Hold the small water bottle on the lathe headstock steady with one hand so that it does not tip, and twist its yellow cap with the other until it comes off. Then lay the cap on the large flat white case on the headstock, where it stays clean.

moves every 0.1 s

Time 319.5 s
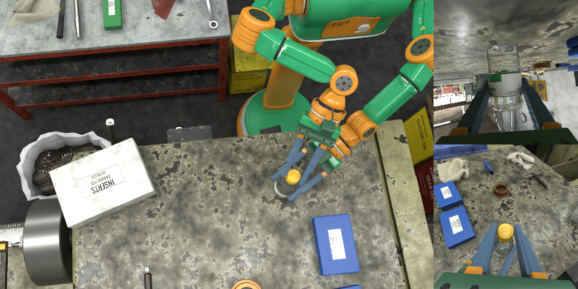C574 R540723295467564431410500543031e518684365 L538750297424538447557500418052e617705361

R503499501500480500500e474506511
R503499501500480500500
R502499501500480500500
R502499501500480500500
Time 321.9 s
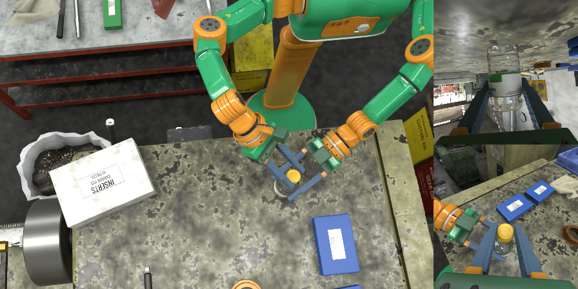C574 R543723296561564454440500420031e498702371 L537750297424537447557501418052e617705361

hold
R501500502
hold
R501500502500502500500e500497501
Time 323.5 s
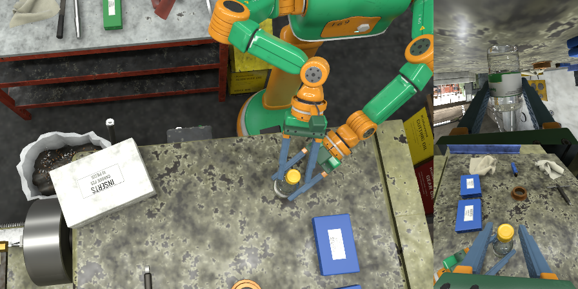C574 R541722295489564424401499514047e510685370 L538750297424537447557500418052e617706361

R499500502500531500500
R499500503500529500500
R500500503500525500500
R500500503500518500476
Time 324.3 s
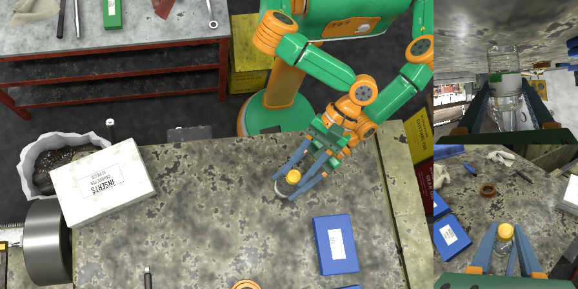C574 R540722296450564441424500565031e530683362 L538750297424537447557500418052e617706361

R501499501500493500500
R501499501500488500500
R501499501500484500500
R502499501500481500500e474500510
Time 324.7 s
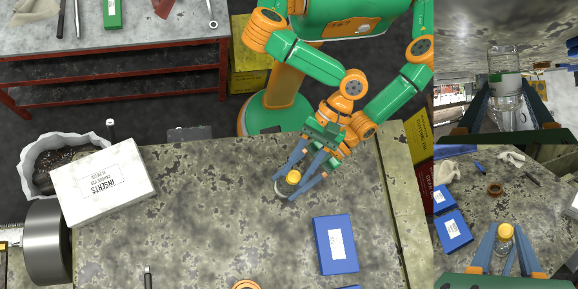C574 R540722295458564436416500555031e523683365 L538751296424538447558500418052e617705361

R502499501499480500500
R502499501499480500500
R502499501500480500500
R503499501500480500500
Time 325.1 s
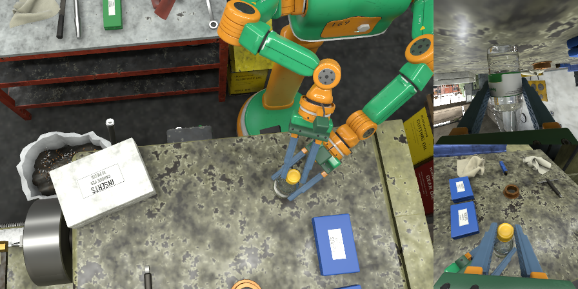C574 R541722295481565426403500524031e511685370 L538751297424538447557500418052e617705361

R503499501499481500500
R503499501499480500500
R502499501500480500500
R502499501500480500500
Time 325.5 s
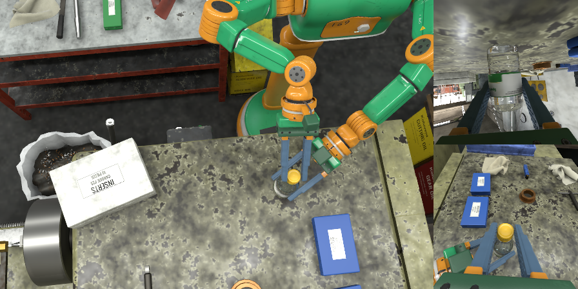C574 R541723295504564424400500495031e501690374 L538750297424538447557501418052e617705361

R502499501499480500500
R502499502499480500500
R502499502499480500500
R503499501500480501500
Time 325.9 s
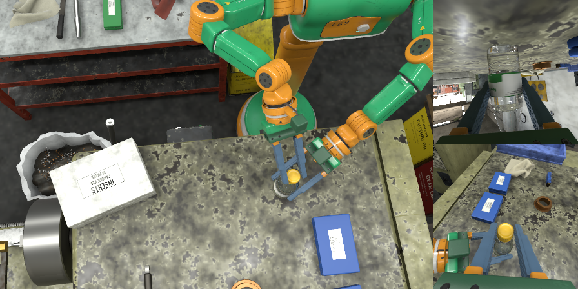C574 R542723295526564428406501467031e496696378 L537750297424538447557500418052e617705361

R503499501500480501500
R503499502499481500500
R503499502499481500500
R503499502499480501500
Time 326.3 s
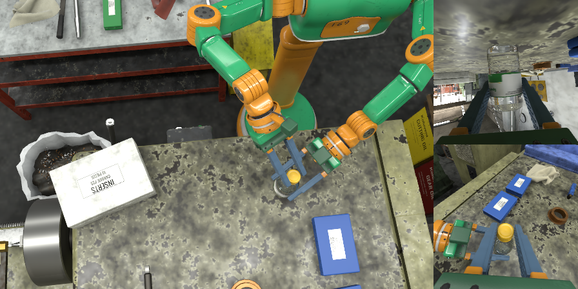C574 R542723295546564438419501441031e495700377 L537750297424538447558501418052e617705361

R503499502499480501500
R503500502499481500500
R502501502500483500500
R502500502499487500500
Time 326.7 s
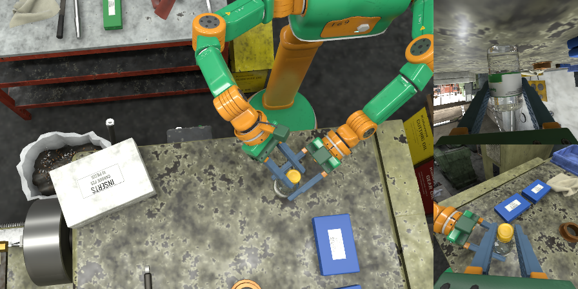C574 R543723296561564453438501421031e498701372 L538750297424538447558501418052e617705361

R502498502499493501500
R502495502
R502494502
R501494502
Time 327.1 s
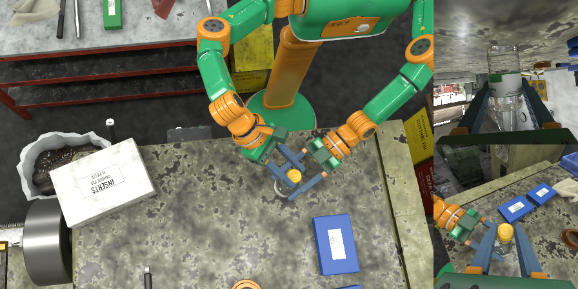C574 R543721296563564456443500418031e500700370 L538750297424537447557500418052e617705361

hold
hold
hold
hold
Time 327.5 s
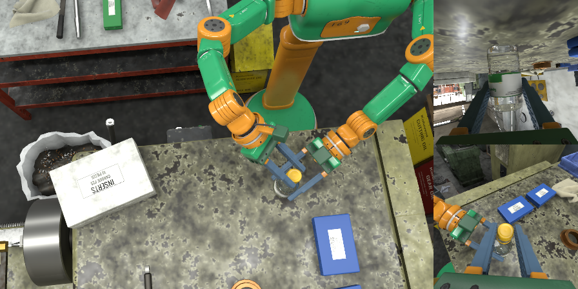C574 R543720296563564456443500418031e500700370 L538750297424537447557500418052e617705361

R499495502500503500500e500495502
R495491502500506500500 L501500503500500500528
R489490502500510500500
R483492502500514500500
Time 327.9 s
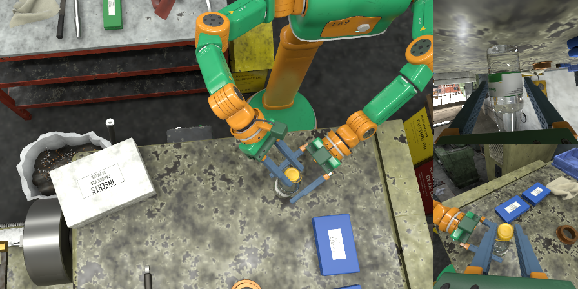C574 R540717296559564452437500423031e499698372 L538751297424538447557501418077e617706361

R474493502500518500500
R466494503500520500500
R459497505500520501500
R454500505500520501500 L502499504
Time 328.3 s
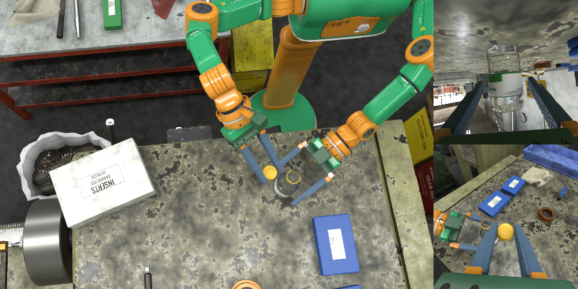C574 R528715296547564439420500440031e493699380 L537751297424538447557500418080e617706361

R449502505500520501500
R445504506501520501500 L503499504
R442506506501521501500 L508496509
R442508507500520501500 L516491515
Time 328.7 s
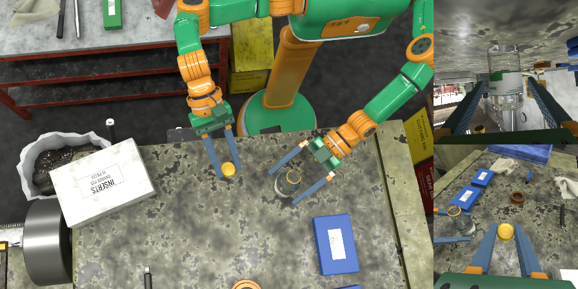C574 R506716298528564428407501464031e489704387 L538750297424537447557501418080e617703362

R441509508500520501500 L526487520
R441510509500520501500 L532485524
R443512508500520501500 L533484526
R443514508500520501500 L531484526500500501500
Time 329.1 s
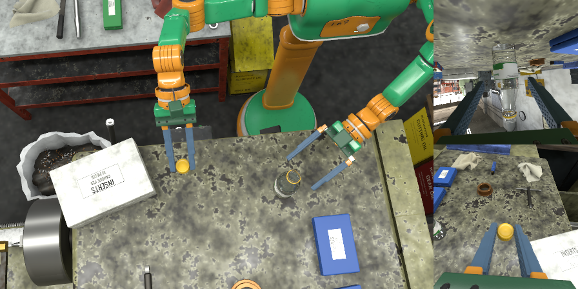C574 R479721302504564423400501495031e486708391 L550744306424538447558500418080e624688367

R442516508500520501500 L528486523
R442518508501520501500 L523488519
R445520508501521501500 L517490514501501500500
R449521508500522501500 L513493510
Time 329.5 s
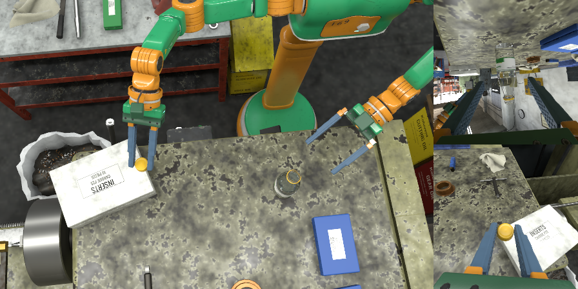C574 R458728305486565425402501519031e486710392 L560739313424537446558500419080e632680372

R455522507500521501500 L507496506
R460523507500521501500
R469522507500519501500
R478521506500516501500
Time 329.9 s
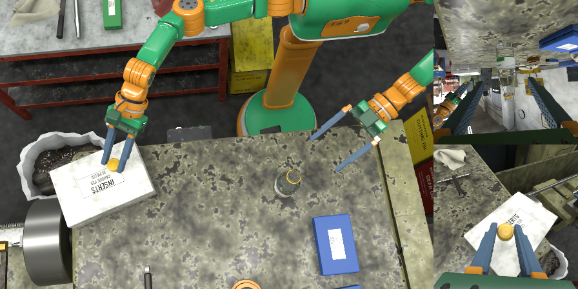C574 R438738308462564433413501550031e486711391 L562738314424538447557501418080e634679373

R487520504500509501500
R494519503 L502500502
R498512503500501500500
hold
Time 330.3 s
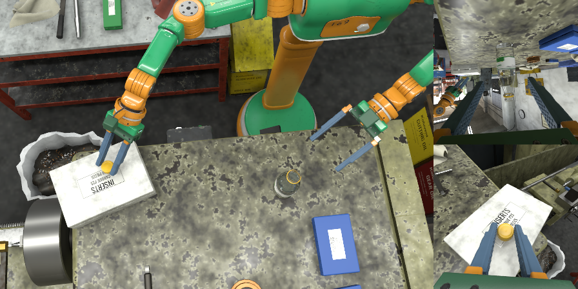C574 R433746308456564437418500557031e486713390 L562738314424538447557501418080e634679373

hold
hold
hold
hold
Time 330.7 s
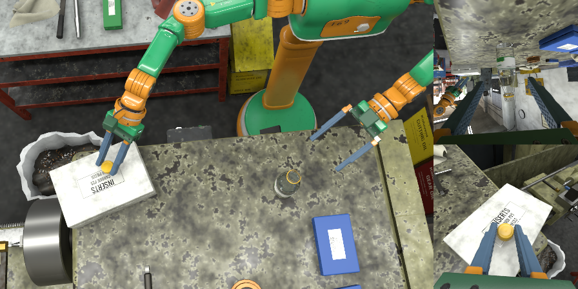C574 R433746308456564437418500557031e486712390 L562738314424538447557501418080e634679373

R503499501
hold
R503499502
hold
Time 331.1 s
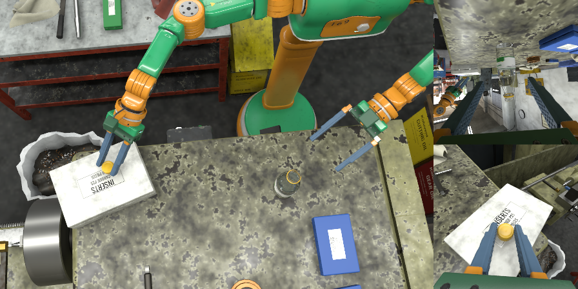C574 R434746308456564437418500557031e486712390 L562738314424538447557501418080e634679373

hold
L501498501500501500500
R502501502
R502502502 L501499501500500500500
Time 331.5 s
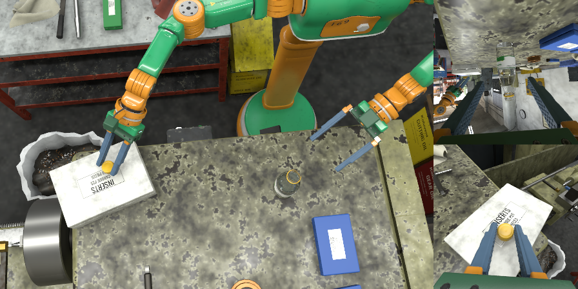C574 R434746308456564437418500557031e486713390 L562738314423538448557501418080e635680372

R502504502
R502504502 L501500502
R502504502
R502503502
